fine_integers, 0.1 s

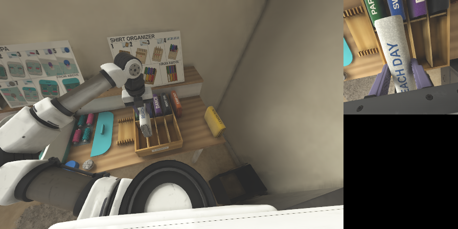R 593 104 236, 1 -1 -100, 17 -99 1, 39. Base. Camera 245 -5 643, 62 -4 -78, -7 -100 0
59328,10444,23613,31213,2706,114,3894,0,0,0

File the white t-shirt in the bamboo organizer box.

57055,13650,23511,31242,2709,58,2593,-1,17,1
